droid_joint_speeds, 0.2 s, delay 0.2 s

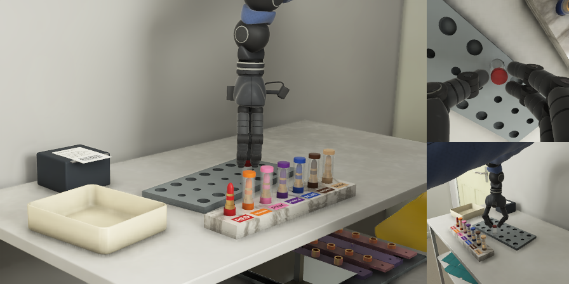R joints 114 27 -119 108 -63 17 49, 728 -81 78, -3 6 -100, -50 86 7, 23, tips 0 -24 176, 15 22 178, -15 22 178. Torso joints 571. Camera 67 1276 472, 47 -85 -24, -87 -49 2

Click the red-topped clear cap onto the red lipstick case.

[-0.01, 0.00, 0.00, 0.01, 0.00, -0.01, 0.00, 0.85, 0.000, 0.000, 0.000, 0.000, 0.000, 0.000, 0.000, 0.000, 0.000, 0.000]
